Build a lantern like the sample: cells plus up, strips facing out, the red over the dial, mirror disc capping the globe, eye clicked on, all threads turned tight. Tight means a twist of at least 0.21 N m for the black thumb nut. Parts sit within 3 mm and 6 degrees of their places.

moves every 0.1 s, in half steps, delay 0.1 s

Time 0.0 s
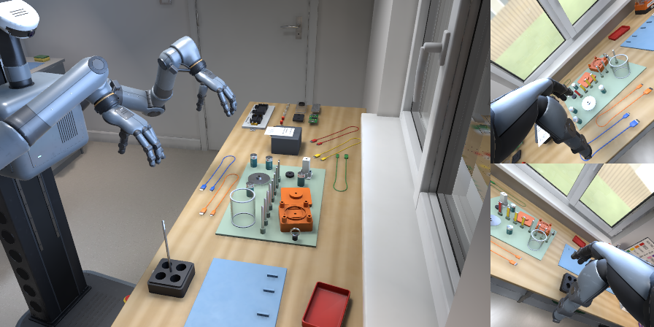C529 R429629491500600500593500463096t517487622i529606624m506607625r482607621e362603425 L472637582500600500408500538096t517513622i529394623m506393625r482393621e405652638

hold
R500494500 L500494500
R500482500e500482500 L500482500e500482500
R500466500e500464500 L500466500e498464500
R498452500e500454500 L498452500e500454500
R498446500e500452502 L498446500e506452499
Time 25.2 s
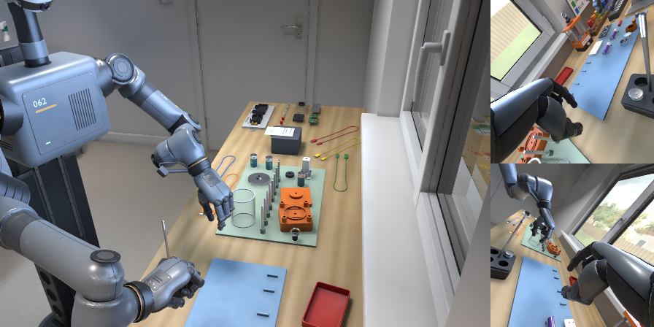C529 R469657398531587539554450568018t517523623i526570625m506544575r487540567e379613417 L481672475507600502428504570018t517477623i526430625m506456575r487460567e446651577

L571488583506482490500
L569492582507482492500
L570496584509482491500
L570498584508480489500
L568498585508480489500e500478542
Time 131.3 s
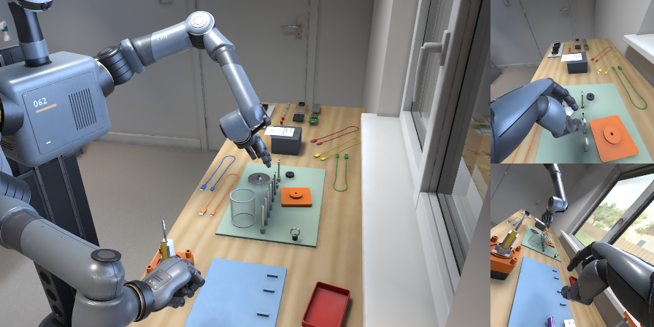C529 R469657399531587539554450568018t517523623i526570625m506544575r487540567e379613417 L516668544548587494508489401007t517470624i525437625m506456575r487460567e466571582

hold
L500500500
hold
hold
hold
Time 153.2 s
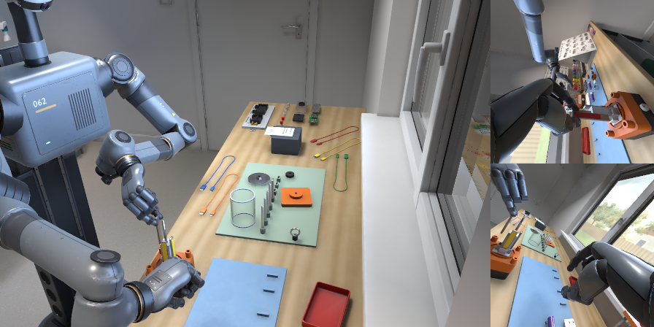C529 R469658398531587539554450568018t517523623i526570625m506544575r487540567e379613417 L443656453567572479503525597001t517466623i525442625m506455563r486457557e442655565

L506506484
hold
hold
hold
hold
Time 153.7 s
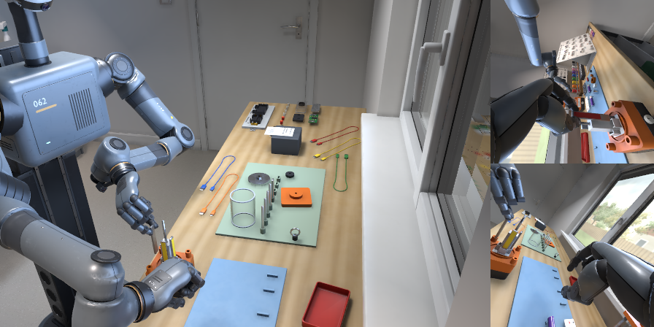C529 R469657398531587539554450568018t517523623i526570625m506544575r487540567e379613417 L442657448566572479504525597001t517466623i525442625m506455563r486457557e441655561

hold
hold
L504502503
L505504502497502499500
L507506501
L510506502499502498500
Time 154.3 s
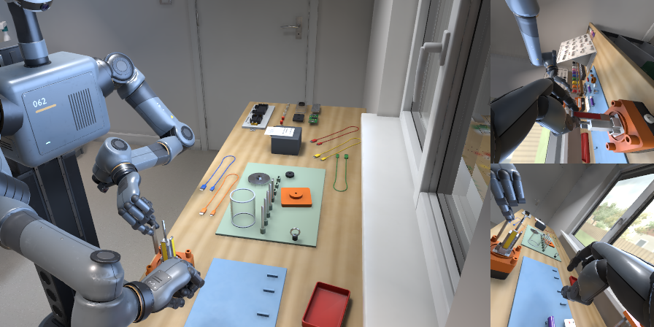C529 R469657398531587539554450568018t517523623i526570625m506544575r487540567e379613417 L443658448566571478505526596001t517466623i525442625m506455563r486457557e441655562

L510506502499502498500
L508506503497504499500
L508506503
L507508501
L504508500
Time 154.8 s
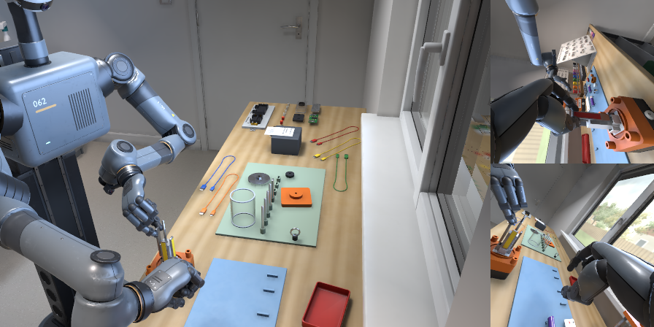C529 R469657398531587539554450568018t517523623i526570625m506544575r487540567e379613417 L445659449567570475507527596001t517466623i525442625m506455563r486457557e442655565

L501510502e505496506
L500510500
L500510500499502498500
L500510500
L500510500500500500500
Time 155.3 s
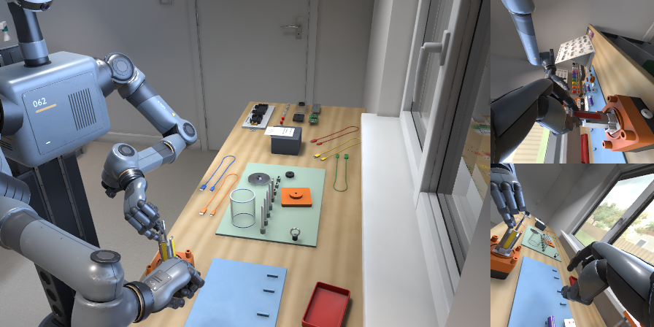C529 R469658398531587539554450568018t517523623i526570625m506544575r487540567e379613417 L446662449567570475508527596001t517466623i525442625m506455563r486457557e443654567

L500510500
L498510501
L500510500
L500510500t502489497
L500510500
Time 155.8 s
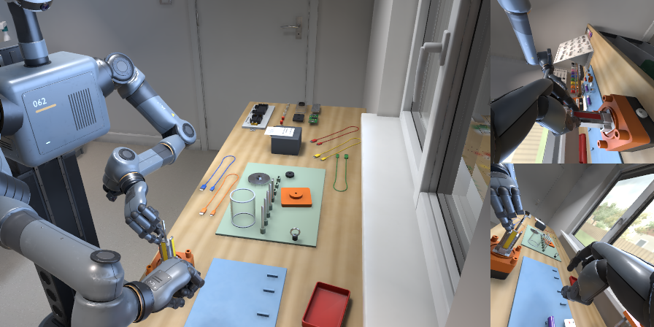C529 R469657398531587539554450568018t517523623i526570625m506544575r487540567e379613417 L446665449567570475507527596001t517466623i525442625m506455563r486457557e442655567

L498508501
L500500500
hold
hold
hold
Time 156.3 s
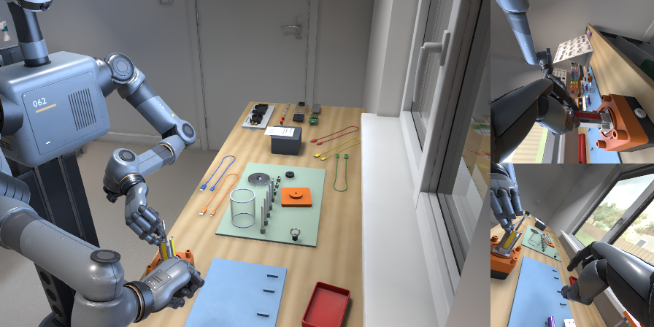C529 R469658398531587539554450568018t517523623i526570625m506544575r487540567e379613417 L446665449567570475507527596001t516466623i525442625m506455563r486457557e442655568

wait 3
Lt501495499i499505499
Lt500501500i500499500
hold
Lt500502500i500499500
Lt500502500i500498500
Lt500503500i500497500
hold
hold
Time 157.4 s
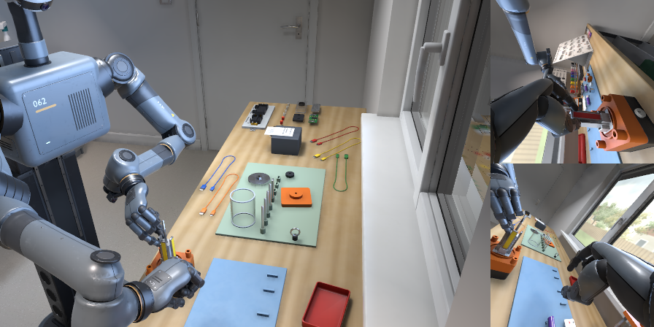C529 R469657398531587539554450568018t517523623i526570625m506544575r487540567e379613417 L446666449567570475507527596006t516469623i525438625m506455563r486457557e442655568

Lm500501503r500501502
Lm500500506r500502506
Lt501500500m500500506r500503507
Lm500500506r500502506
Lt501501500m500500505r500500504
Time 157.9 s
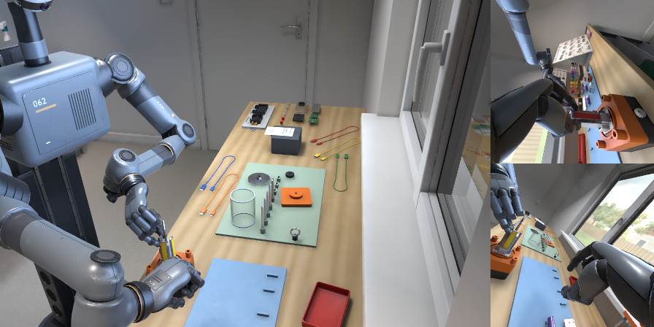C529 R469657398531587539554450568018t517523623i526570625m506544575r487540567e379613417 L446666449567570475507527596008t516470623i525437625m506455569r487460563e442655568

Lm500501505r500500503
hold
L498496501r500500501
L498482501
L499470507
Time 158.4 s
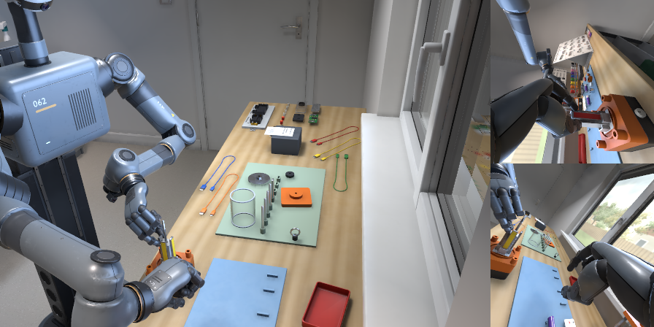C529 R469658398531587539554450568018t517523623i526570625m506544575r487540567e379613417 L446665449567570475507527596008t517471623i525437625m506456575r487460566e442655568

L495466527
L498470552499498498500
L521484574
L547498588501498497500
L564506591500498496500e510458613
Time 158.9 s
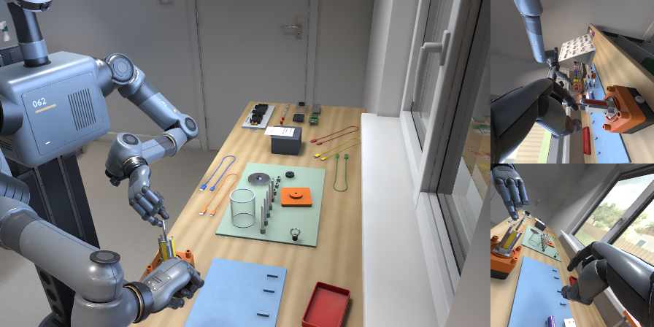C529 R469657398531587539554450567018t517523623i526570625m506544575r487540567e379613417 L448658461568569475507528596008t517471623i525437625m506456575r487460567e443654576

L570510588
L571510583501498497500
L572510580501498497500
L576510579500498496500
L576512579
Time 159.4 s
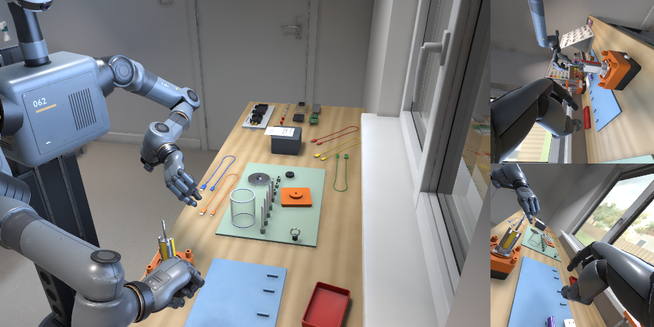C529 R469657398531587539554450568018t517523623i526570625m506544575r487540567e379613417 L467660484570567476507527596008t517471623i525437625m506456575r487460567e443640605

L578514578498498496500
L578514578500498496500e472442560
L580514577e473450549
L581514576500498496500e466470539
L581516574
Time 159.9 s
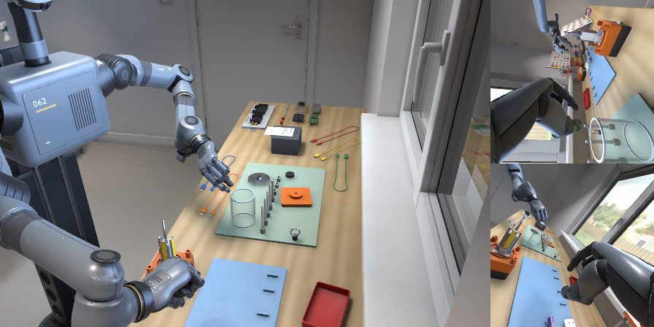C529 R469657398531587539554450568018t517523623i526570625m506544575r487540567e379613417 L489663505572565476507528596008t517471623i525437625m506456575r487460567e436623624

L579516575500498496500
L581516574
L581516574501498497500
L579516571498498496500
L571516563498498496500
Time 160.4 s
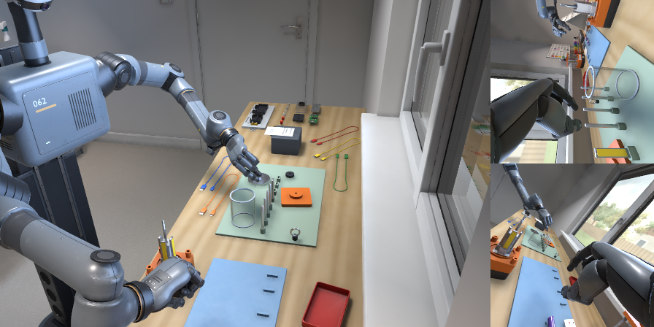C529 R469657398531587539554450568018t517523623i526570625m506544575r487540567e379613417 L510667525574563477507528596008t517471623i525437625m506456575r487460567e427623629

L551514546501498497500
L533510526
L515506513
hold
hold
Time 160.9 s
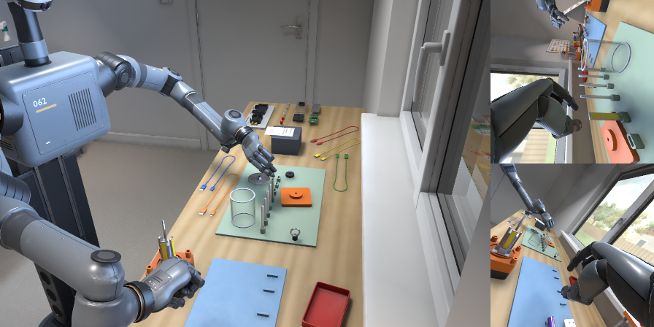C529 R469658398531587539554450568018t517523623i526570625m506544575r487540567e379613417 L520670534575562477506528596008t517471623i525437625m506456575r487460567e425627628

hold
hold
L498510501500498500500
L498520501
L498530501
L498532501
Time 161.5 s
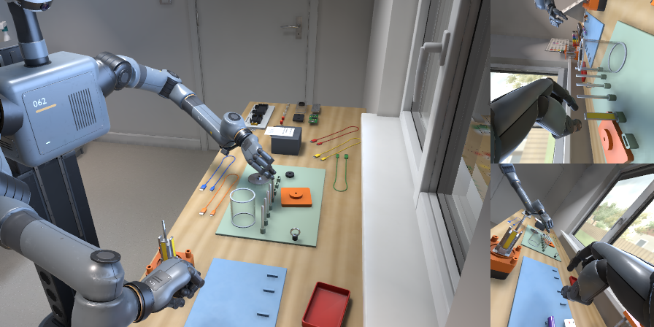C529 R469657398531587539554450568018t517523623i526570625m506544575r487540567e379613417 L520673535576562478505528596008t517471623i525437625m506456575r487460567e425629628

L498530501
L500520500
L500512500
hold
hold
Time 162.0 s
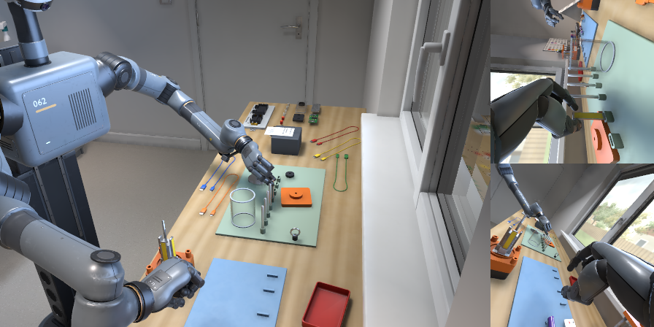C529 R469657398531587539554450568018t517523623i526570625m506544575r487540567e379613417 L520679535576562478505528596008t517471623i525437625m506456575r487460567e423634625

Lt500498500i500503500
Lt500495500i500506500
hold
Lt500496500i500506500
Lt500499500i500503499
Lt501494498i500507497m500500499r500500499
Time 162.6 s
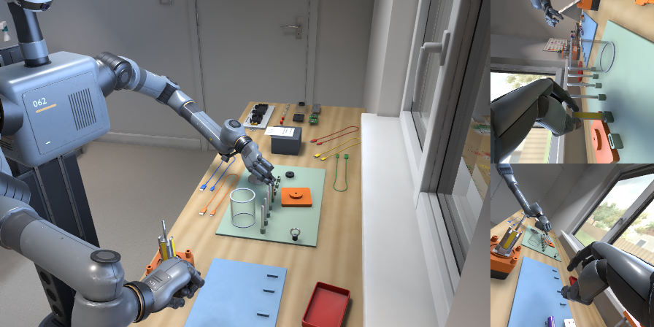C529 R469657398531587539554450568018t517523623i526570625m506544575r487540567e379613417 L520679535576562478505528596003t517468624i525441626m506456575r487460567e423634625

Lt501489496i499511495m500500497r500500497
Lt501488496
Lt502488497i499511496m500500497r500500497
Lm500500497r500500497
Lm500500497r500500497
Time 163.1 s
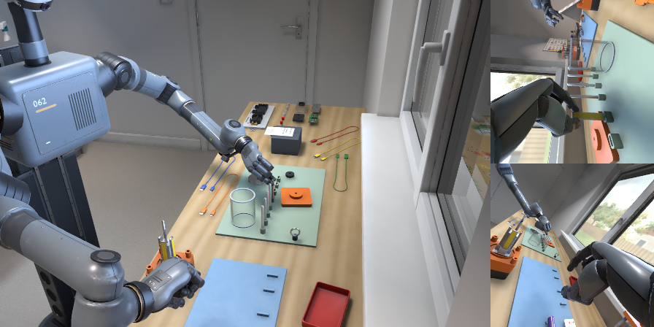C529 R469657398531587539554450568018t517523623i526570625m506544575r487540567e379613417 L520679535576562478505528596001t516467623i524443625m506456571r487460563e423634626

Lm500500497r500500497
hold
L500498500m500500497r500499497
L500488500
L500480500
L500486500m500499498r500499498
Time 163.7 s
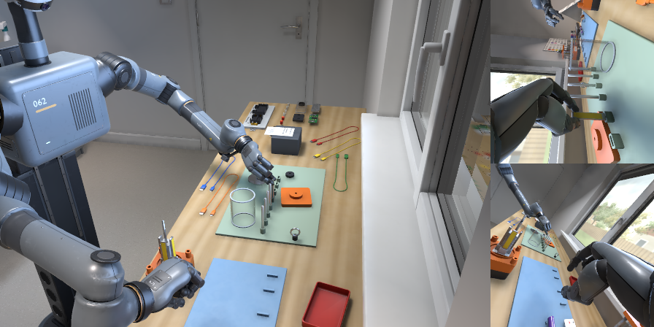C529 R469658398531587539554450568018t517523623i526570625m506544575r487540567e379613417 L520678535576562478505528596001t516467623i524443625m506456566r487459558e423634626

hold
L500498500
hold
hold
hold
L498490501
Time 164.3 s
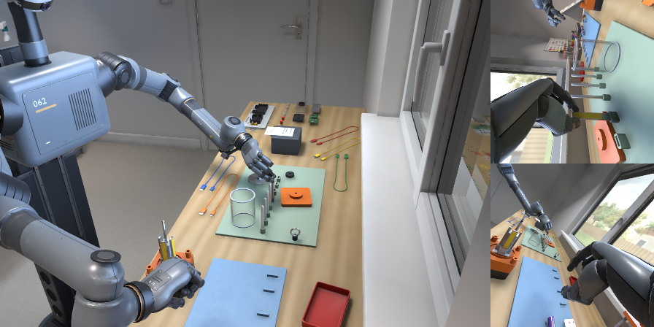C529 R469657398531587539554450568018t517523623i526570625m506544575r487540567e379613417 L520676535576562478505528596001t516467623i524443625m506455564r487458556e424632627

L498480501
L500472500
L496468500500502500500
L474468497500512500500
L447474492500526500500
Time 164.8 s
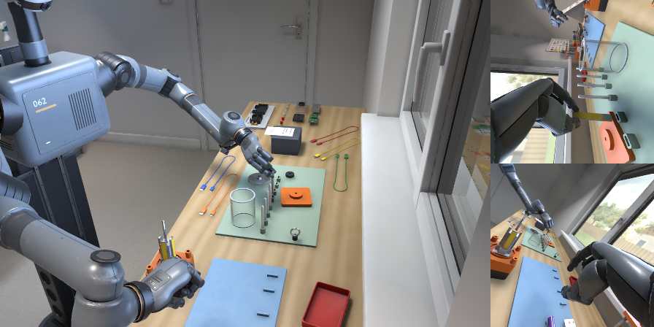C529 R469658398531587539554450568018t517523623i526570625m506544575r487540567e379613417 L519670534575562477507528596001t516467623i524443625m506455564r487458556e424626630

L426476485498540501500
L412478478498548501500
L407482469500554500500t504489497m500500499r500499500
L407484460500556500500
L414486451498556501500
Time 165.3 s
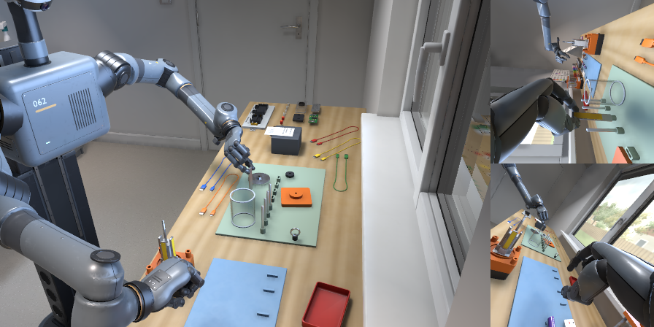C529 R469657398531587539554450568018t517523623i526570625m506544575r487540567e379613417 L499664529563561452540528588001t516467623i524443625m506455564r486458556e422619633

L419486444499558503500e542492482
L425486436501558502500
L430488429500556500500
L439490421500554500500
L445490413501554502500
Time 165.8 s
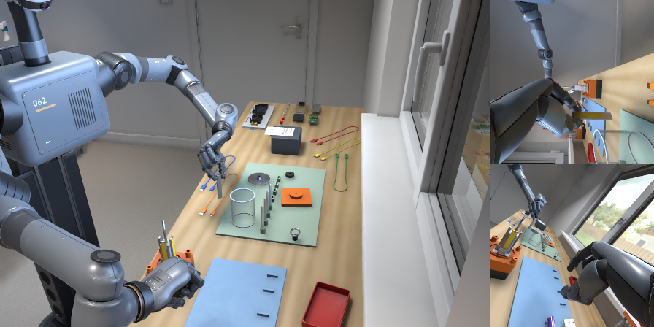C529 R469657398531587539554450568018t517523623i526570625m506544575r487540567e379613417 L477661512531561428577528557001t517467623i524442625m506455563r486457556e433617628

L451490408501550502500
L455492406500546500500
L460494404500542500500
L463494400500540500500
L466494399500534500500
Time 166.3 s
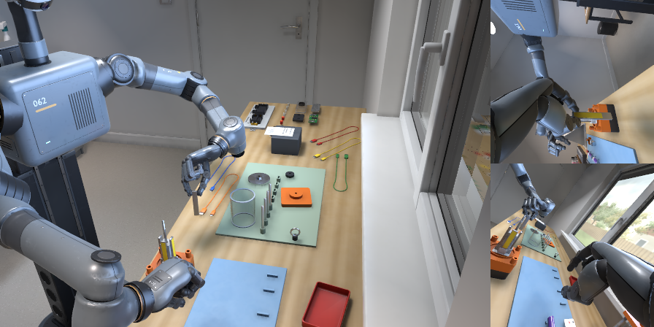C529 R469658398531587539554450568018t517523623i526570625m506544575r487540567e379613417 L463659487497561421594528518001t517467623i524442625m506455563r486457556e452626605

L471496399500530500500
L473500402500522500500
L475500412500516500500
L480500436
L487500460499502498500
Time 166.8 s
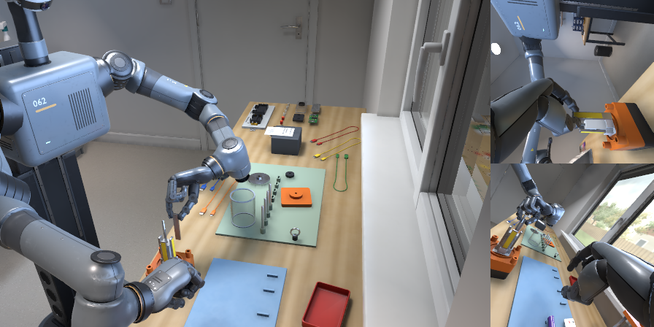C529 R469658398531587539554450568018t517523623i526570625m506544575r487540567e379613417 L454658461477561425596529494001t517467623i524442625m506455563r486457556e462631574

L494502483
L498498496500500500500
L501500502
hold
L500500500
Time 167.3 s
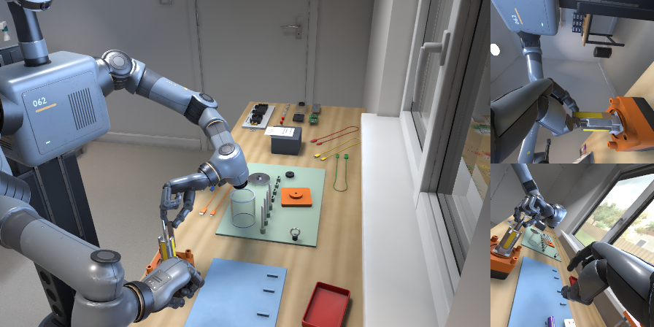C529 R469657398531587539554450568018t517523623i526570625m506544575r487540567e379613417 L452658455476562425596528492001t517467623i524442625m506455563r486457556e462632569

hold
hold
L499500498
L499500494499500498500
L498500492
L497500490497500499500
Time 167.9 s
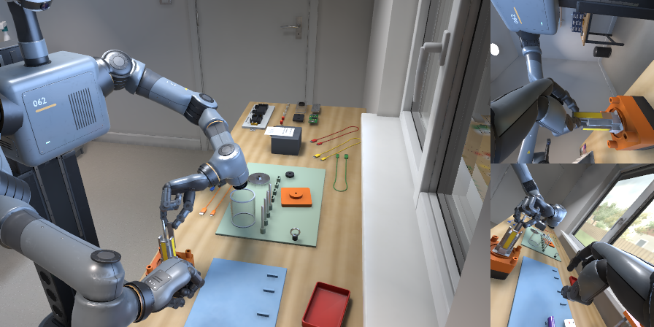C529 R469657398531587539554450568018t517523623i526570625m506544575r487540567e379613417 L452659454476561425596528492001t517467623i524442625m506455563r486457556e462632568

L497500490
L498500492
L498500492499500498500
L497500490
L497502493
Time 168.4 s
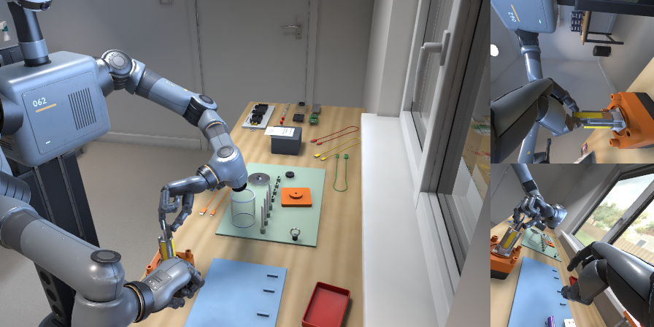C529 R469657398531587539554450568018t517523623i526570625m506544575r487540567e379613417 L452659452477560424596527492001t517467623i524442625m506455563r486457556e462632566

L499506498
L500508500
L498510501
L498510501
L500500500
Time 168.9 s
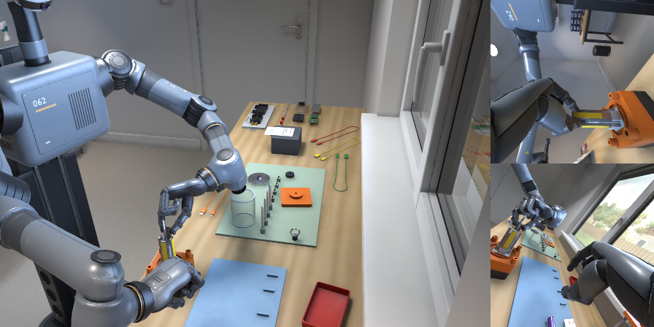C529 R469657398531587539554450568018t517523623i526570625m506544575r487540567e379613417 L451660451477560424596527492001t517467623i524442625m506455563r486457556e461632565

hold
hold
L500500500
hold
hold
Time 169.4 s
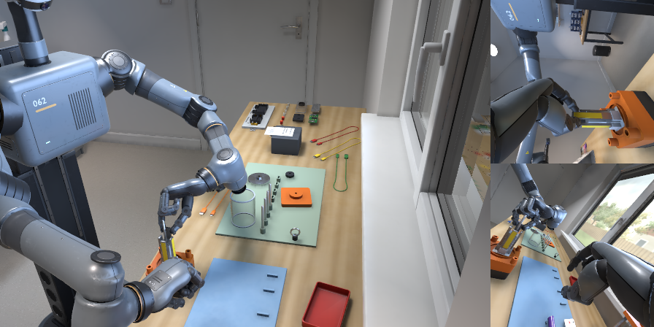C529 R469658398531587539554450568018t517523623i526570625m506544575r487540567e379613417 L452660451477561424596527492001t517467623i524442625m506455563r486457556e462632565

L500496500
L500494500
L500494500
hold
hold
hold
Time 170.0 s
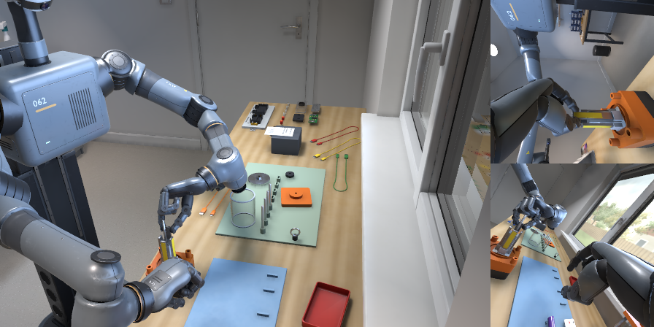C529 R469657398531587539554450568018t517523623i526570625m506544575r487540567e379613417 L452659451477561424596527492001t517467623i524442625m506455563r486457556e462632565

hold
L500500500498500501500t502488496
L498500501494498501500
L498500501492498502500
L499500503492498502500
L500502500494498501500
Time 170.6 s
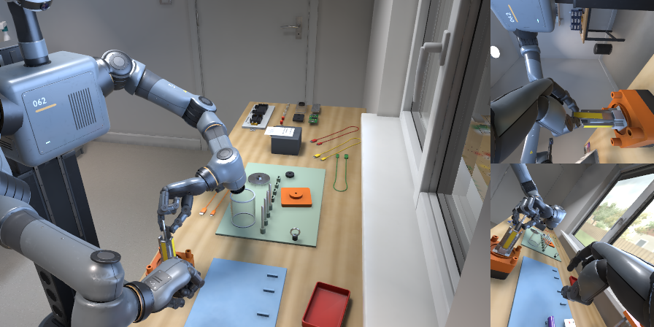C529 R469657398531587539554450568018t517523623i526570625m506544575r487540567e379613417 L451659451477557421596527492001t516466623i524442625m506455563r486457556e461633566

L500508500
L498510501
L498512501
L500512500
L500498500
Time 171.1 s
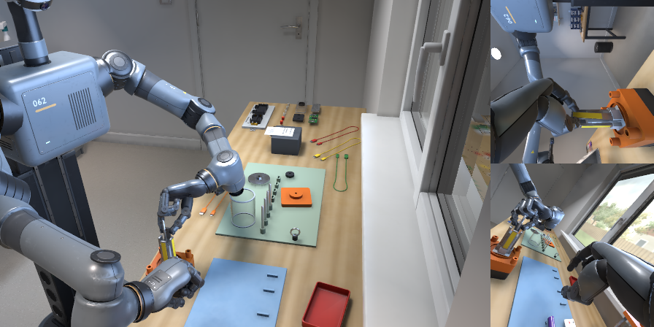C529 R469657398531587539554450568018t517523623i526570625m506544575r487540567e379613417 L451661451477555420596527492000t515466623i524442625m506455563r486457556e460635567

hold
hold
hold
hold
hold
